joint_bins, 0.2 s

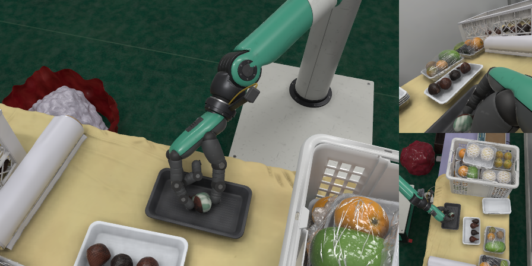R joints 33 -1 74 43 -21 12, 616 -221 30, 65 36 -67, 49 -87 0, 18, tips 23 31 153, 23 84 155, 9 55 82. Camera 984 -121 750, -58 -16 -80, -27 96 0

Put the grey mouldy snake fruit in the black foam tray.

128 128 129 123 127 133 6 128 128 128 128 128 128 128 129 129
